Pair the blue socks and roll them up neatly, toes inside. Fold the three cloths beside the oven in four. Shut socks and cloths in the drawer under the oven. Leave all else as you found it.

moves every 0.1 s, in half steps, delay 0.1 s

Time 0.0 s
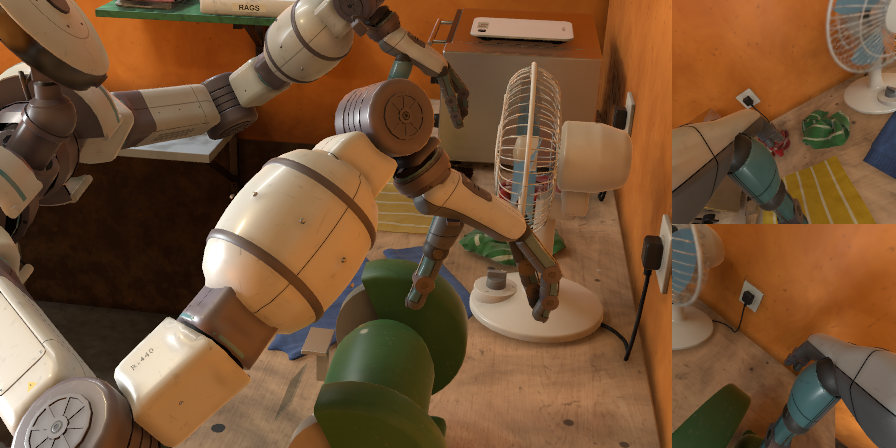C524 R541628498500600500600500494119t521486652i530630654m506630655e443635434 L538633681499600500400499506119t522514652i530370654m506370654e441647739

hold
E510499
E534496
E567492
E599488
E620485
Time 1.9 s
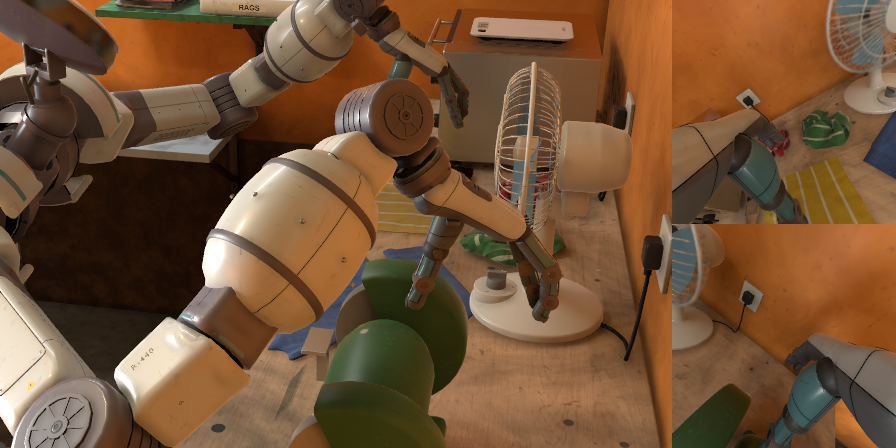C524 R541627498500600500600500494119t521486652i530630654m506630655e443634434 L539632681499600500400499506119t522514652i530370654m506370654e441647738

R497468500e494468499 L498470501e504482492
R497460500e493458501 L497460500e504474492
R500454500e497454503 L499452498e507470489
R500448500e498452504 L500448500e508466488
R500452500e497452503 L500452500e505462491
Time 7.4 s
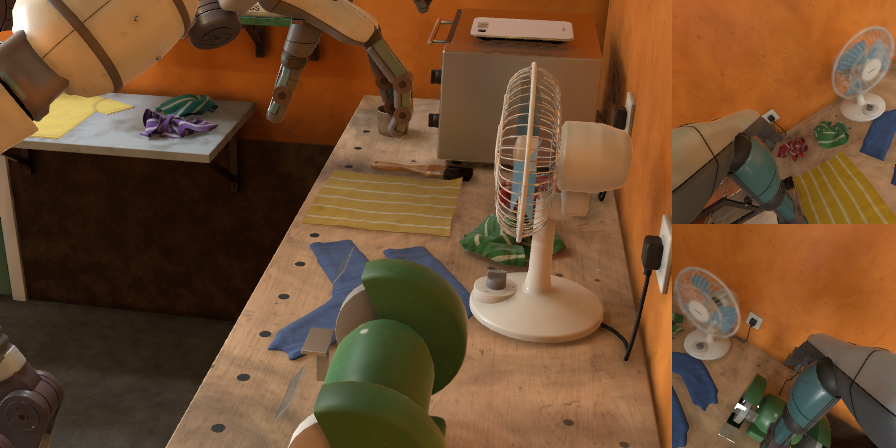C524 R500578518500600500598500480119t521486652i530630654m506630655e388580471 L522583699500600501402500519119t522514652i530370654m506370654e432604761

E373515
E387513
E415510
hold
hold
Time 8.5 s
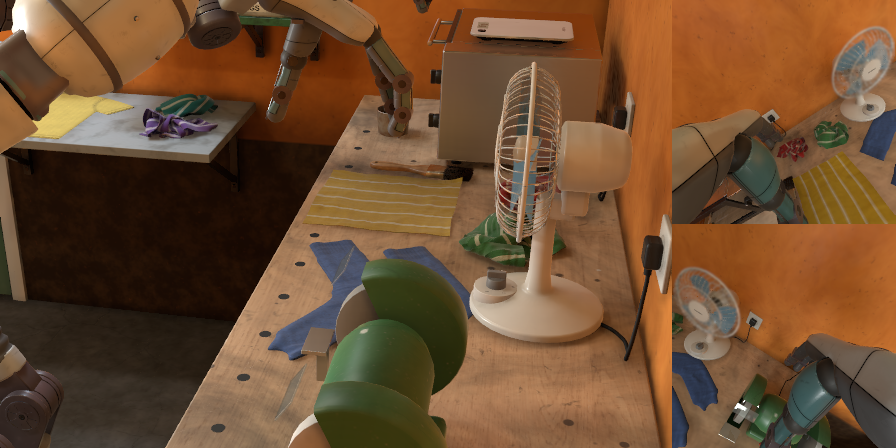C524 R499578518500600500598500480119t521486652i530630654m506630655e388580471 L522583699500600501402500519119t522514652i530370654m506370654e432604761

R506504522t500505501i500494501m500494500 L504514480t500495501i500506501m500506500
R509508529500502500500t500508501i500492501m500491500 L505518471t500492501i500508501m500509500
R511510533t500510501i500491500m500490500 L507520467500498500500t500490501i500509500m500510500
R512512539500502500500t500510500i500491500m500490500 L507522465t500490500i500509500m500510500
R512514539t500510500i500490500m500489500 L507524461500498500500t499490500i500510500m500511500
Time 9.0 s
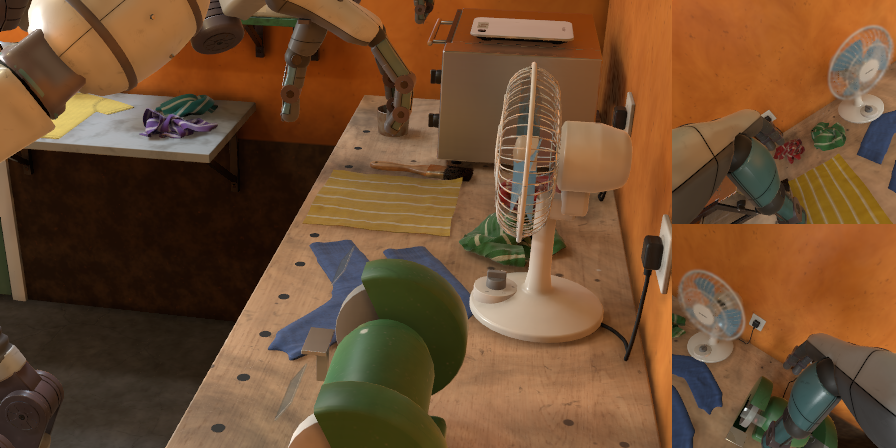C524 R502580526500600500598500479098t522499654i530617655m506618654e392581474 L523588692499600501402499518098t522501653i530383655m506382654e435607757

R514518543500502500500t500510500i500490500m500489500 L506526459t499490500i500510500m500511500
R516522545500502500500t500511500i500490500m500489500 L508530455500498500500t500489500i500510500m500511500
R518528545500502500500t500511500i500490500m500490500 L510534453t500489500i500510500m500510500
R518532547500502500500t500510500i500490500m500490500 L509536449t500490500i500510500m500510500
R520540544500502500500t500509500i500490500m500490500 L509538449500498498500t500491500i500510500m500510500
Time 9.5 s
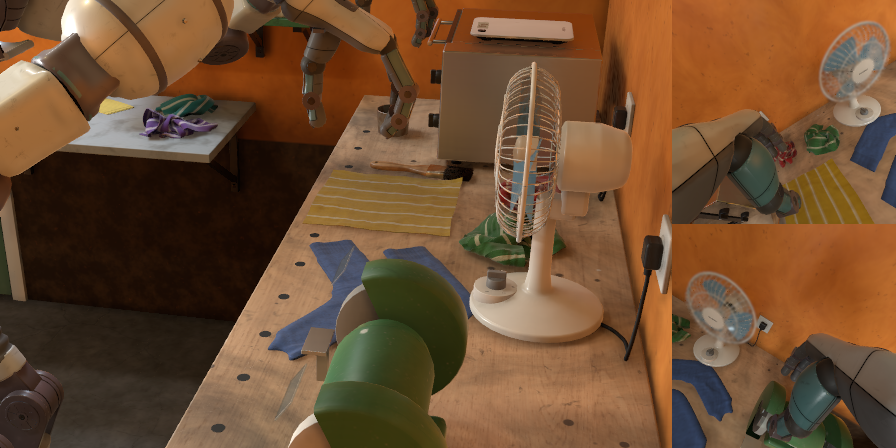C524 R506587538500600500597500477064t522515653i530600655m506600655e399583479 L525596680499600501401499516065t521485653i530400655m506400654e439611751

R520544542500502500500t500508500i500495500m500495500 L509540445t500492500i500505500m500505500
R520552538500504500500t500502500i500496500m500496500 L509544445498496500500t500498500i500504500m500504500
R521556536t500502500 L509546443t500498500
R521560532500502500500t500503499i500495499m500498499 L509548445500498500500t500497499i500504499
R519564528500504500500t500501500i500499500m500499500 L509550445t500499500i500501500
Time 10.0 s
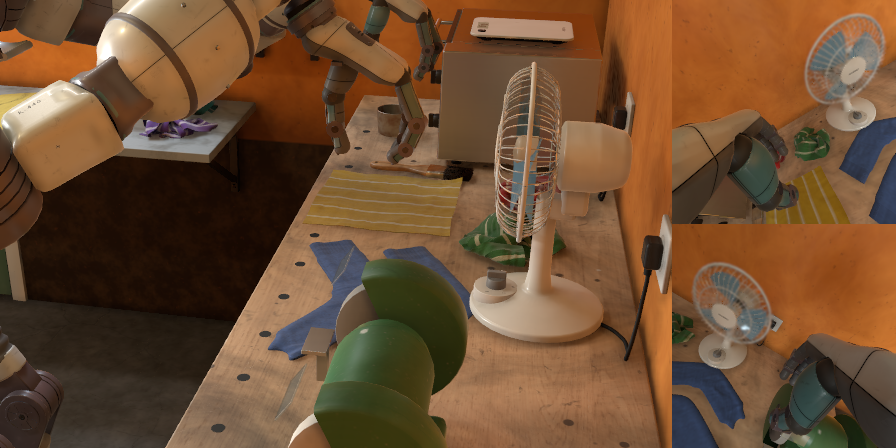C524 R512601549500600500597500474049t522523653i530592655m506593654e405589484 L528608665499600500401499514050t521478653i530408655m506407654e442618742

R518568524i500501500 L509554443500498498500
R516570519500502498500 L509556445500496500500i500499500
R515572515500504498500 L509556445e507524469
R515572513m500501500 L509556447500498498500t500499500e503522472
R513574511500504500500 L507558449500498498500e501528472
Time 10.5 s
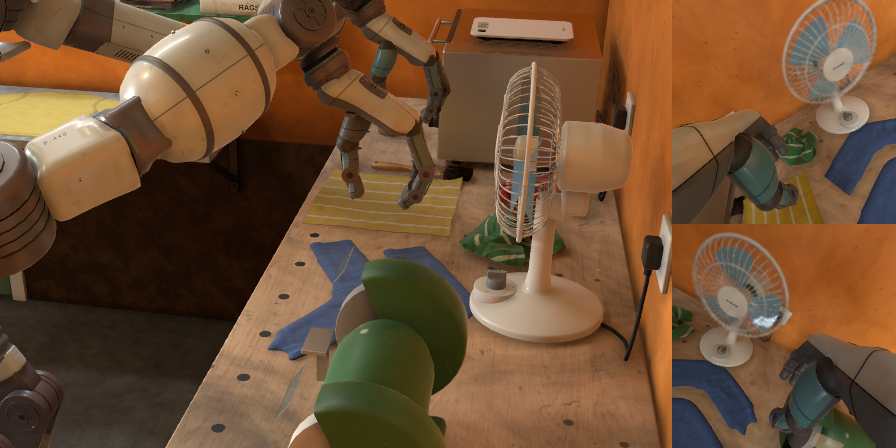C524 R516620554500600500596500471050t522522653i530593655m506593654e407598488 L531624650500600501401500511050t521478653i530407654m506407654e444625733

R511572509 L506560453498496500500e501528472
R509572507500502500500 L506562455e499530472
R509568505500502500500 L508558459500498498500
R506568503500504500500 L505558461500498498500
R506566501 L505560465
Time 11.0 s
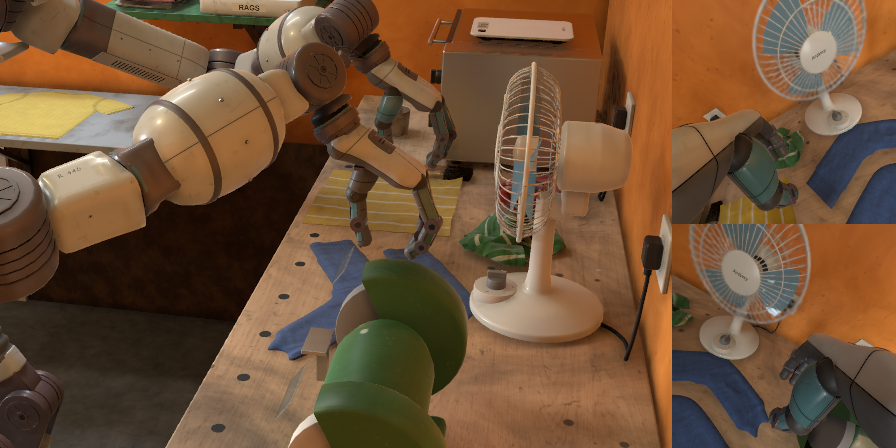C524 R519640555499600500595500468050t522522653i530593655m506594654e407606490 L532640638500600500400500509050t521477653i530407654m506407654e444633725

R506562501500502498500 L505558471500498500500
R504560502500502498500 L504558474500498500500
R502558502500504500500 L502556478500498500500
R502552500 L502552482500498498500
R502550500 L501548488
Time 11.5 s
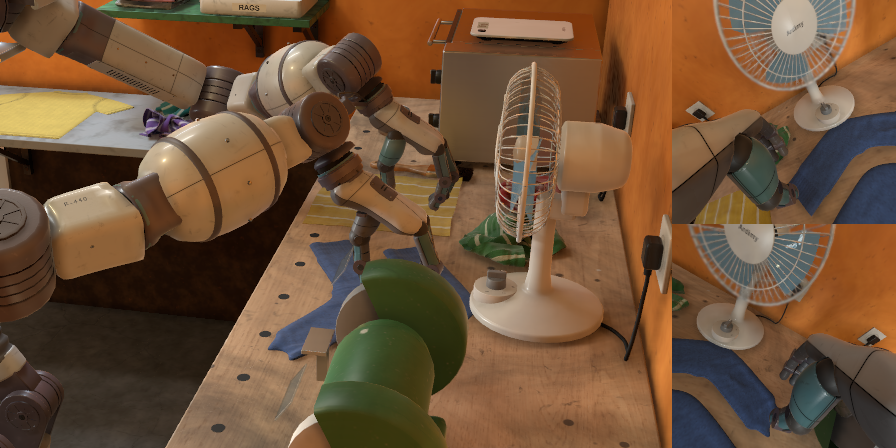C524 R520656556500600500594500466050t522522653i530593655m506594654e406613492 L534655631500600500400500507050t521477653i530407654m506407654e442640720

R500546500500502500500e493526507 L501548490500498500500e490514497
R500540500 L501542492
R500536500500502498500 L501538494
R500534500 L500534496498498500500
R500528500 L498528498
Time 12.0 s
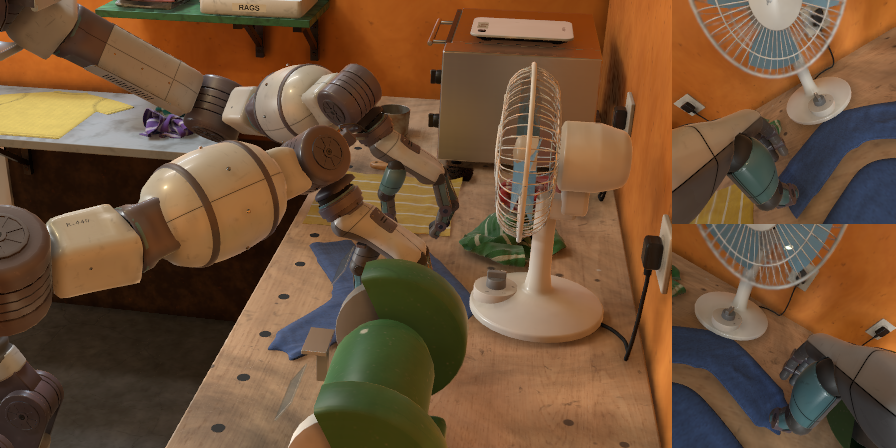C524 R520667556500600500594500465050t522522653i530593655m506594654e404618493 L534667629499600500400499505050t521477653i530407654m506407654e440644719

R500514500 L500516500
hold
hold
hold
R502504502500502500500 L500504500500498500500
R504510504500504500500 L502510498
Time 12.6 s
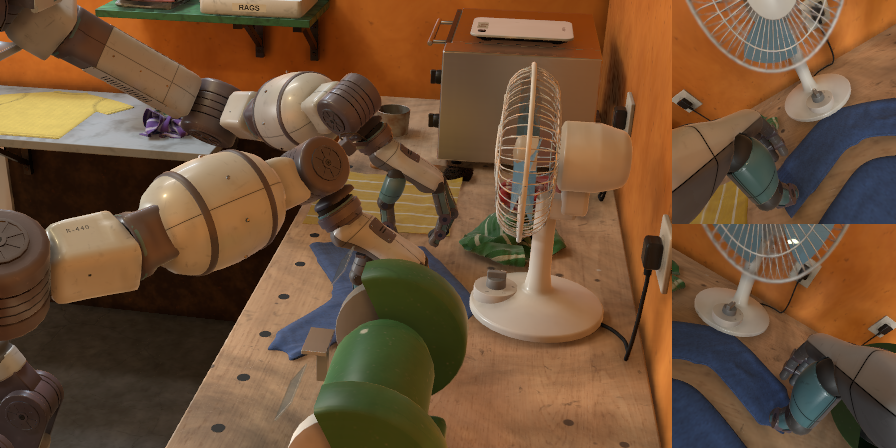C524 R520669556500600500593500464050t522522653i530593655m506594654e404619493 L534669629500600500400500505050t521477653i530407654m506407654e439645718

R506516503500504500500 L504516496502496500500
R506518503500504500500 L506518495502494500500
R506520503500506500500 L504520496500492500500
R504522502500506500500 L502522498500492498500
R502522502500506500500 L502522498500494498500
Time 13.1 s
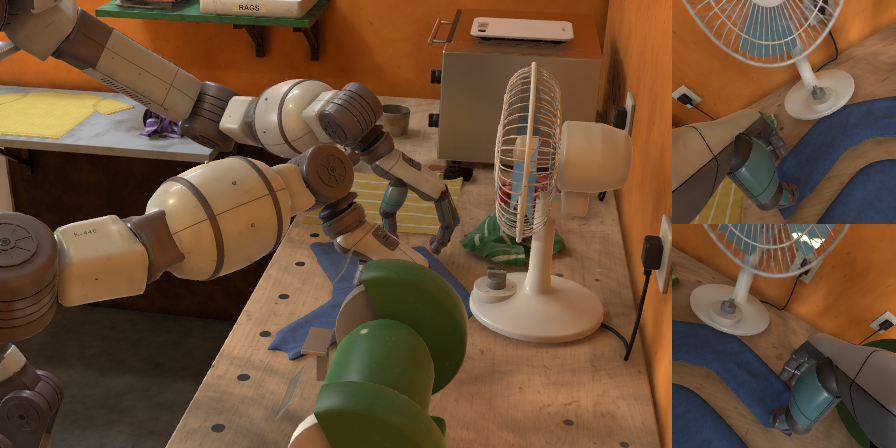C524 R522673556500600500592500460050t522522653i530593655m506594654e406621496 L535673628500600500400500500050t521477653i530407654m506407654e438647716

R502520502500506500500 L502518498500494500500
R502516502500504500500 L502514500500494500500
R502512500500504500500 L500512500
R500506500 L500508500500498500500
Rt500501500
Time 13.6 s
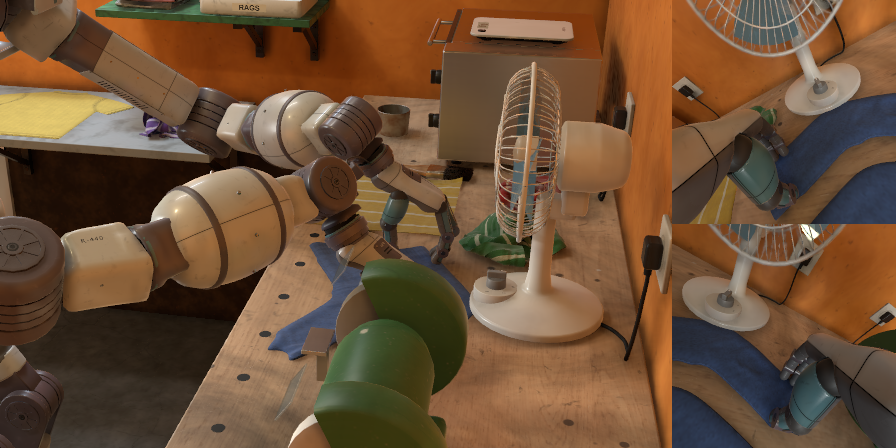C524 R523677557500600500590500456050t521522653i530593655m506593654e406623498 L535678628500600500400500495050t521477653i530407654m506407654e437649714

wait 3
R500506500m500499500 L500504500
R500508500 L500506500
L500506500
hold
hold
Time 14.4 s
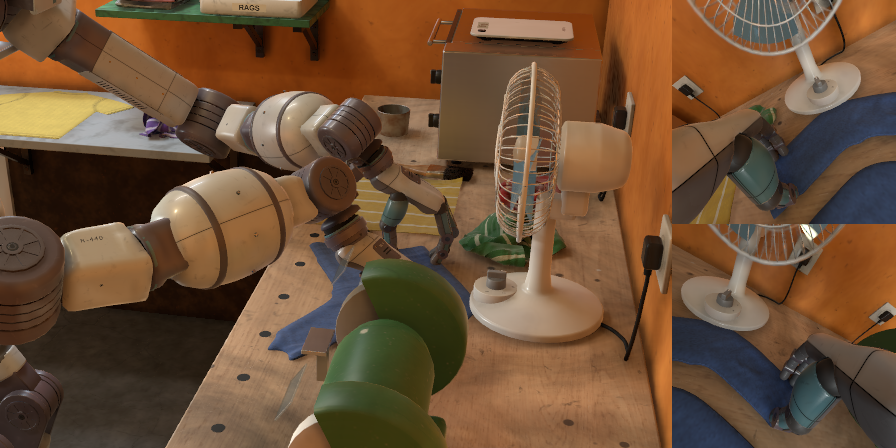C524 R522678557500600500590500456050t521523653i530593655m506593654e406623498 L535678628500600500400500495050t521477653i530407654m506407654e437649714

hold
Lt501501500
hold
Ri501499500
Rt499500499m499500500
hold
Li501499501
Rm500501501 Lm499499500
hold
Ri500499500m501499500 Lt500499500i500502500m500501500
Rt500503501i499497500m500497500 Lt500498500i500503499m500501500
Rt501507499i499495499m500497499 Lt501490499i499508499m501503500
Rt502518497i499488498m500494498 Lt501482497i499512498m500505499
Rt502524495i500485497m501492498 Lt501481496i500512497m500506498
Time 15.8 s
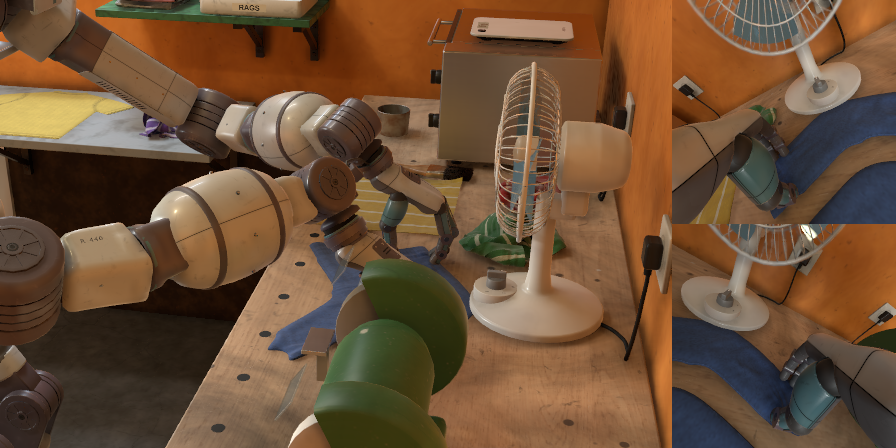C524 R522678557500600500590500456042t521527652i530589654m506590654e406623498 L535678628500600500400500495041t522472653i530413654m506409654e437649714

Rt502519496i500487498m500492499 L502504500t501487497i500509498m500506499
R500502500t501512497i500491498m500493499 Lt500495500m500505500
Rt500504500i500496500m500495500 L500500500
Rt499499502 Lt500495499i500505500m500505500
Rm500498501 Lt500494499i500506500m500505500
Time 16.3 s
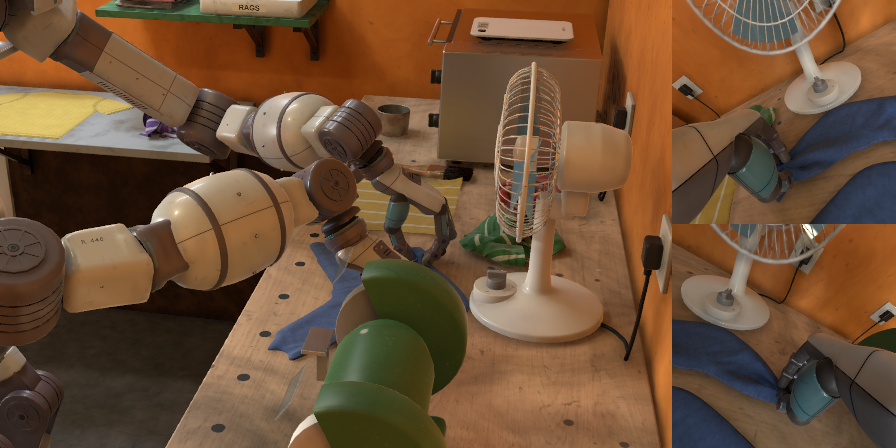C524 R522678557500600500590500456006t523550648i529573652m506579652e406623498 L535678628500600500400500495016t523456650i529424652m506417653e437649714

Ri500498501m500497501 Lt500492498i500507499m500506499
Rt500501500 Lt500493498i500506498m500505499
Rt500506498i500495499m500495499 Lt501492498i500507498m500505499
Rt500507498i500494498m500495499 Lt501492497i500507498m500504499
Rt501514495i500490496m500493498 Lt502483493i500513495m500507498
